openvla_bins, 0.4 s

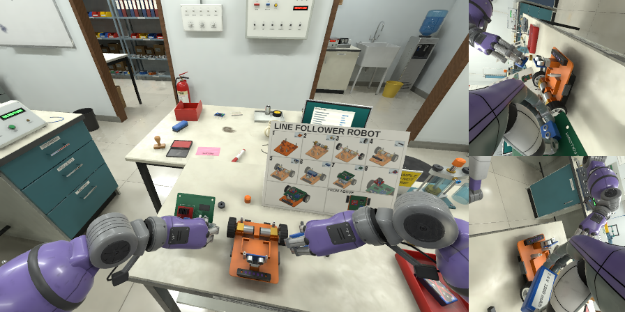R 177 200 451, -7 36 93, -97 20 -15, 66, tips 16 6 125, 24 88 126, 6 88 125, -10 42 56. L -89 194 504, 11 13 99, -99 -10 13, 21, tips 14 -29 124, 23 -65 125, 6 -65 125, -10 -43 56. Base. Camera 559, 0 -79 -61

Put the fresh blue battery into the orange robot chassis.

61 129 143 68 160 179 137 128 128 128 128 128 128 128 128 128 128 128 128 128 128 128 128 128 128 16 128 128 128 128 128 128 128 128 128 128 128 128 128 128 128
